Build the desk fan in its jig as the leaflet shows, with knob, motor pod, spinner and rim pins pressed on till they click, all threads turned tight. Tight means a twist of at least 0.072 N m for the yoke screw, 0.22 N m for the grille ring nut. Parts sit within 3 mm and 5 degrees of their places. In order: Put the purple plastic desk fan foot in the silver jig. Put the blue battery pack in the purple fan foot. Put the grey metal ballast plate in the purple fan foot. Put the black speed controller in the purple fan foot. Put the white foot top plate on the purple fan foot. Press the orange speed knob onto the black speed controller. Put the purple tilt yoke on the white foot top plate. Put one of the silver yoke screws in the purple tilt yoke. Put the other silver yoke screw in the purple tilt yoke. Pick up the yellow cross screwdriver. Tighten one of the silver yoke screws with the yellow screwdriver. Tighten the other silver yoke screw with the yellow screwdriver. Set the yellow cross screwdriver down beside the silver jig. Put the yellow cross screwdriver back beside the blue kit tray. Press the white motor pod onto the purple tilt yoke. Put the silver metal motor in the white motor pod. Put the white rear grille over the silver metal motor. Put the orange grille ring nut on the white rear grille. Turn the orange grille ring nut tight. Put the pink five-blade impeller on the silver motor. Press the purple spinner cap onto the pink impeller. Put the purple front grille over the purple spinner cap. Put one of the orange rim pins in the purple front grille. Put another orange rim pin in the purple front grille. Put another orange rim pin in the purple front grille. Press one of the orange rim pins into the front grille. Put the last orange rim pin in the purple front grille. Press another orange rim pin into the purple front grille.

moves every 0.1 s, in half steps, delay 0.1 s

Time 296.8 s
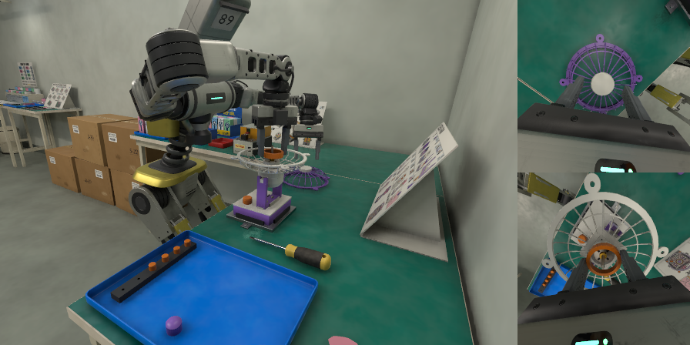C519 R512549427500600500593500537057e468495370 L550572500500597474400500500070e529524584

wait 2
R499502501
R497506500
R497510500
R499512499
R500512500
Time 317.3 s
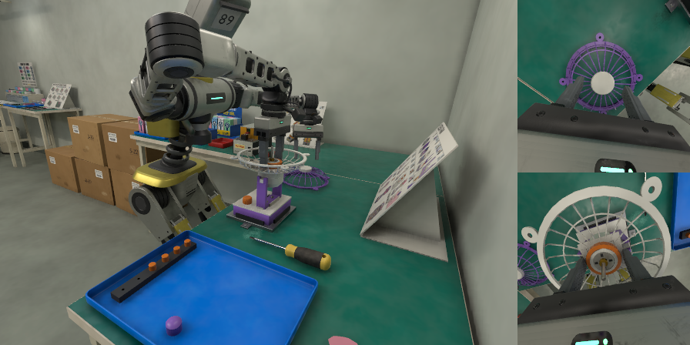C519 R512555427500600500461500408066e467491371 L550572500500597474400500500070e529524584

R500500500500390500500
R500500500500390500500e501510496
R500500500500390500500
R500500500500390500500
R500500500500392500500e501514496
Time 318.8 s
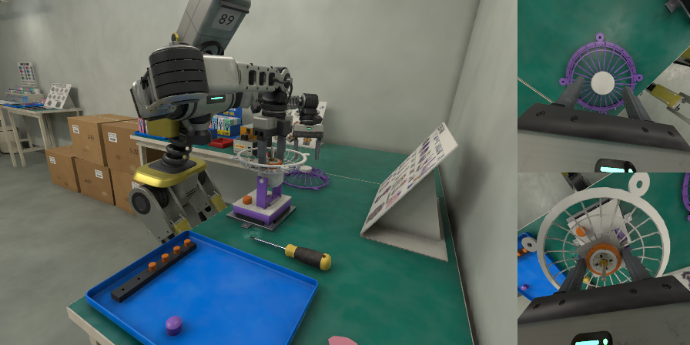C519 R512555427500600500560500580066e469500369 L550572500500597474400500500070e529524584

hold
R500500500500500500460
R500500500501500501460
R500500500500500500460
R500500500500500500490
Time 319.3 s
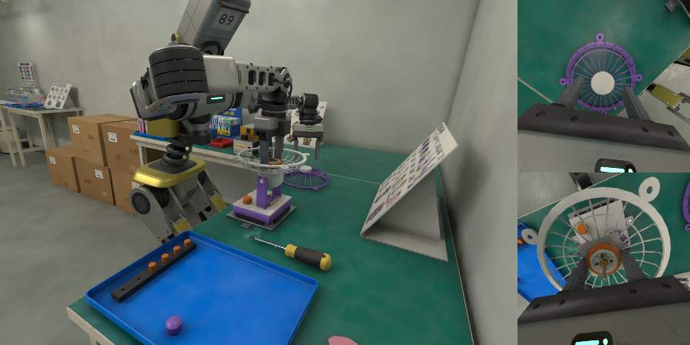C519 R512555427500600500558500581057e469500369 L550572500500597474400500500070e529524584

R500500500500508500490
R500500500500544500490
R500500500500582500500
R500500500500602500500e497490500
R500500500500604500500
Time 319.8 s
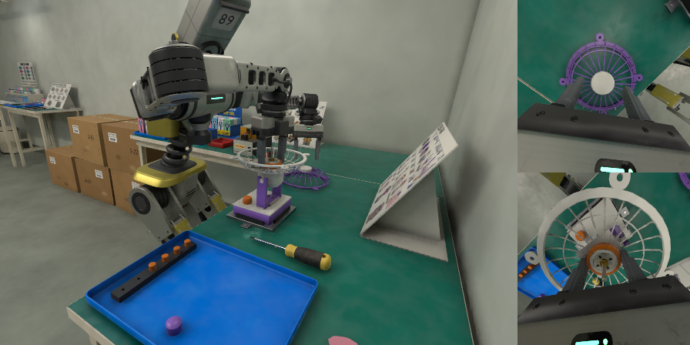C519 R512555427500600500590500543057e469499369 L550572500500597474400500500070e529524584

R500500500500604500500e496484501
R500500500500606500500
R500500500500606500500
R500500500500606500500e496486501
R500500500500606500500
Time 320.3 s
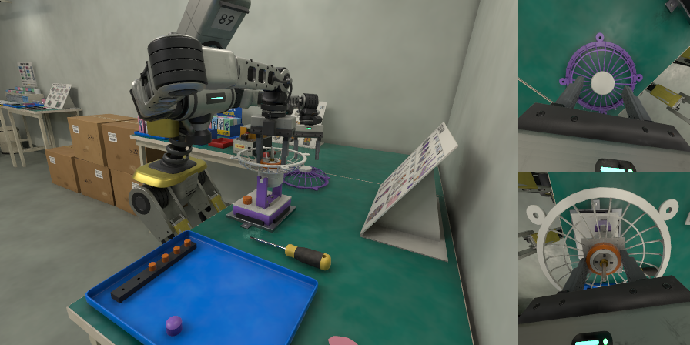C519 R512556427500600500587500450057e468496370 L550572500500597474400500500070e529524584

R500500500500604500500
R500500500500604500500e497486503
R500500500500606500500
R500500500500606500500
R500500500500606500500e497486503
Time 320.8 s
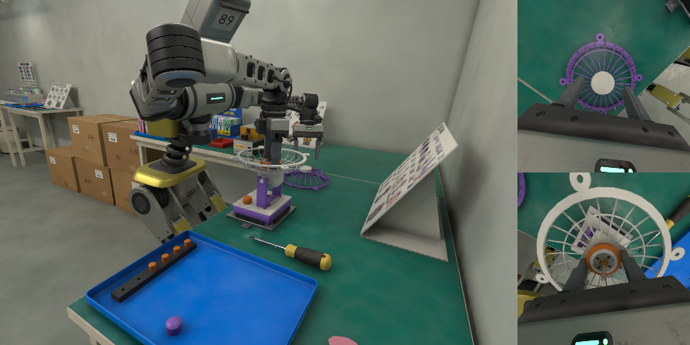C519 R512556427500600500508500400057e468493371 L550572500500597474400500500070e529524584

R500500500500606500500
R500500500500604500500e497482506
R499500501500604500500
R499500501500598500500
R500500500500562500500
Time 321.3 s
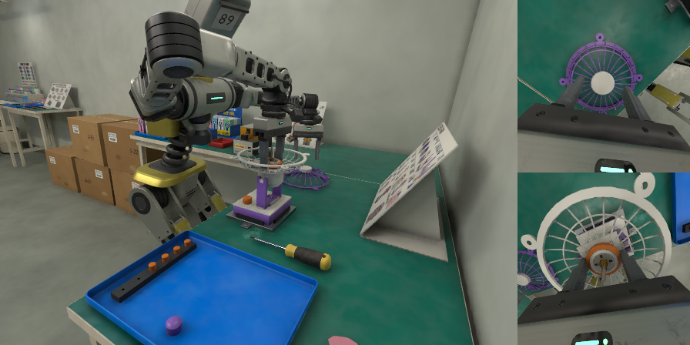C519 R512556427500600500424500435057e467489372 L550572500500597474400500500070e529524584

R500500500500524500500
hold
hold
R499500501500504500500e497490503
R499500501500510500500e497490503
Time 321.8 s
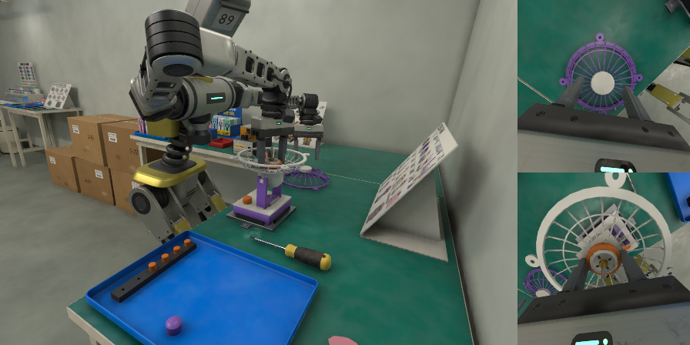C519 R512556427500600500417500445057e467488372 L550572500500597474400500500070e529524584

R500500500500514500500
R500500500500514500500
R500500500500512500500
R500500500500512500500
R500500500500514500500
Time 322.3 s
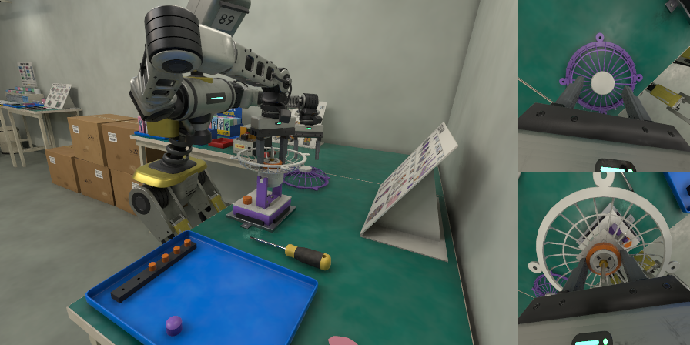C519 R512556427500600500411500455057e467487372 L550572500500597474400500500070e529524584

R500500500500514500500
R500500500500514500500
R500500500500514500500
R500500500500510500500
R500500500500508500500
